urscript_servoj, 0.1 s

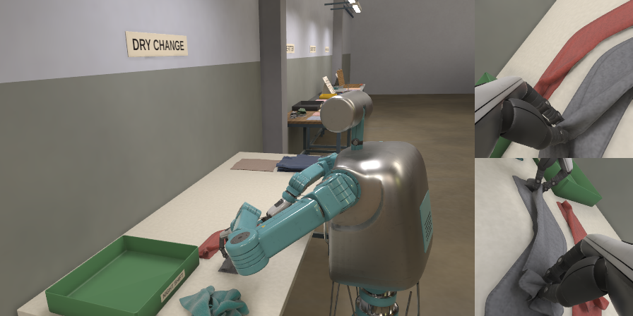R joints 76 35 -89 125 39 -65 51, 415 -26 836, 0 0 -100, 71 71 0, 0, tips 16 38 125, 22 51 126, 5 49 126. L joints 63 62 -72 128 35 -69 63, 470 228 836, 0 0 -100, -99 12 0, 0, tips 15 -36 126, 21 -52 126, 2 -50 126. Torso joints 248. Base. Camera -254 1207 1539, 55 -79 -26, -83 -56 -5
servoj([1.3341, 0.6094, -1.5546, 2.1814, 0.6828, -1.1387, 0.8845]) # right
rq_move(255) # right
set_thumb([0.016, 0.038, 0.125]) # right
set_index([0.022, 0.051, 0.126]) # right
set_middle([0.005, 0.049, 0.126]) # right
servoj([1.0990, 1.0791, -1.2589, 2.2324, 0.6071, -1.2073, 1.1045]) # left
rq_move(255) # left
set_thumb([0.015, -0.036, 0.126]) # left
set_index([0.021, -0.052, 0.126]) # left
set_middle([0.002, -0.050, 0.126]) # left
set_torso([0.248])
set_base([0.000, 0.000, 0.0000])

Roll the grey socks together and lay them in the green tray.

servoj([1.3092, 0.6066, -1.5657, 2.1830, 0.6473, -1.1360, 0.8946]) # right
set_thumb([0.018, 0.071, 0.110]) # right
set_index([0.019, 0.032, 0.116]) # right
set_middle([0.005, 0.037, 0.120]) # right
servoj([1.0713, 1.0842, -1.2688, 2.2343, 0.5734, -1.1911, 1.1178]) # left
set_thumb([0.019, -0.071, 0.110]) # left
set_index([0.019, -0.029, 0.115]) # left
set_middle([0.005, -0.039, 0.119]) # left
